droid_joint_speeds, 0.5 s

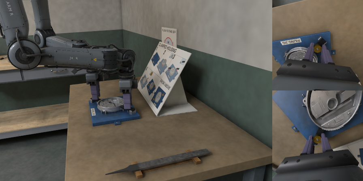R joints -1 1 -15 87 -12 -85 42, 401 -138 53, 0 0 -100, 26 96 0, 27. L joints -7 8 -45 96 -8 -86 38, 263 9 55, 0 0 -100, 27 96 0, 27. Torso joints 678. Base. Camera 300 -1014 431, 15 93 -34, 98 -17 -5

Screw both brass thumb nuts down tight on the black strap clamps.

[0.00, -0.09, -0.13, -0.03, 1.06, 0.01, 1.17, 0.85, 0.14, -0.01, 0.12, -0.10, -1.16, 0.03, -1.06, 0.85, 0.001, 0.000, 0.000, 0.000]
